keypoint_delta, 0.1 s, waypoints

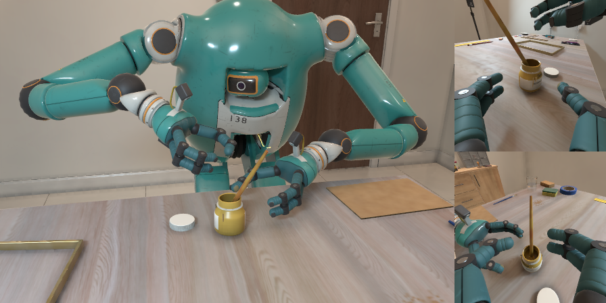R -8 258 685, 79 41 -46, -50 0 -87, 49, tips 0 -33 131, 12 33 132, -12 33 132. L 54 344 718, -76 22 -61, -63 0 78, 89, tips 0 54 145, 12 -52 147, -12 -53 147. Camera 394, 0 34 94, 100 0 0

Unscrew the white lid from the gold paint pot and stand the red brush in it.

R465471521502499505498499497t500500499i500501500m500501500 L536473528497500504503502498t500500501i500500500m500500501
